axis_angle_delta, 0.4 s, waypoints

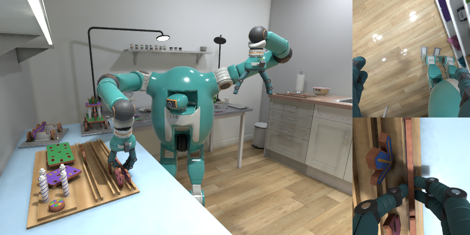R 558 -220 44, -21 -14 -97, -55 84 0, 3, tips 0 -11 146, 12 10 147, -12 10 147. L 316 314 299, 0 0 -100, 0 -100 0, 126, tips 0 75 145, 12 -74 147, -12 -74 147. Base. Camera 1250 3 414, -97 -3 -25, -3 100 0

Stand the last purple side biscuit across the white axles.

right position: 0.0 0.0 2.8; gripper: 0.0; thumb: 0.0 0.8 -0.4; index: 0.0 -0.6 -0.3; middle: 0.0 -0.7 -0.3
left position: 0.0 0.0 0.0
base: 0.0 0.0 0.0
